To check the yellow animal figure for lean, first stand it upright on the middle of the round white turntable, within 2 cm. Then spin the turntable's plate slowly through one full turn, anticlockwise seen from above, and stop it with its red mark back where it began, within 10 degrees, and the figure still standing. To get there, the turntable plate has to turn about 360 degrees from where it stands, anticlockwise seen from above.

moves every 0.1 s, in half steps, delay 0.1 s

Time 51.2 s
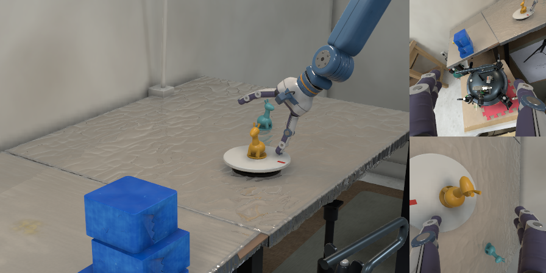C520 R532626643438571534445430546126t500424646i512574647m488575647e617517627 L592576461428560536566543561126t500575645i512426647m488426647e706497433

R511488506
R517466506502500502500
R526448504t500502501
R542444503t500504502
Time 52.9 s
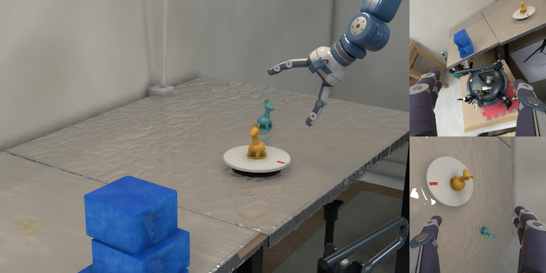C520 R549607642437570533445430545126t500425646i512574647m488575647e630498641 L592576461428560536566543561126t500575645i512426647m488426647e706497433

R509502508
hold
hold
hold
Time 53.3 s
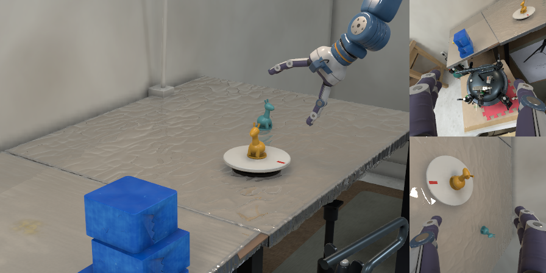C520 R549607643437570533445430545126t500425646i512574647m488575647e630498642 L592576461428560536566543561126t500575645i512426647m488426647e706497433

hold
hold
hold
hold
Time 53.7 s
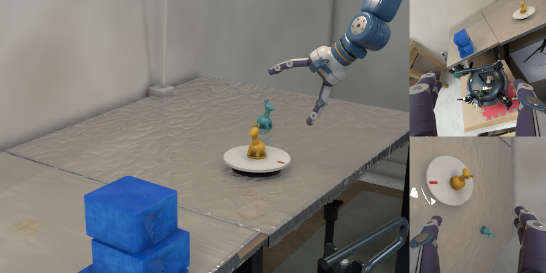C520 R549607643437570533445430545126t500425646i512574647m488575647e630498642 L592576461428560536566543561126t500575645i512426647m488426647e706497433

hold
hold
hold
hold
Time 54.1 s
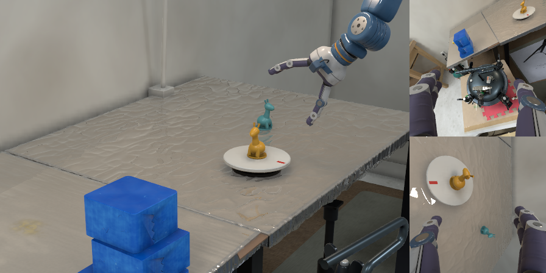C520 R549607643437570533445430545126t500425646i512574647m488575647e630498642 L592576461428560536566543561126t500575645i512426647m488426647e706497433

done
